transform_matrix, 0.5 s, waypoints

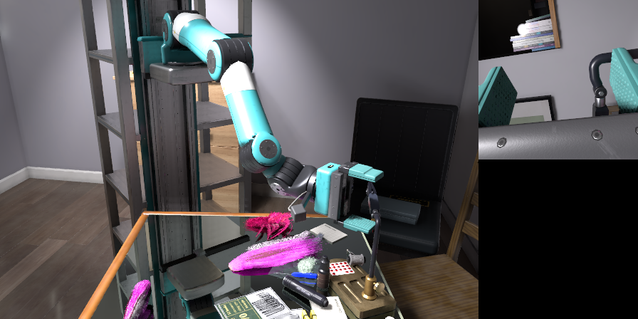R 945 -84 220, 97 26 0, 0 -1 -100, 94. Camera 1363 -651 547, -78 52 -34, 55 83 -1
matrix: 0.259 0.003 0.966 0.945 -0.966 -0.008 0.259 -0.084 0.008 -1.000 0.001 0.220; gripper: 0.094

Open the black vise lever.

matrix: 0.257 0.002 0.966 0.931 -0.966 -0.009 0.257 -0.070 0.009 -1.000 0.000 0.176
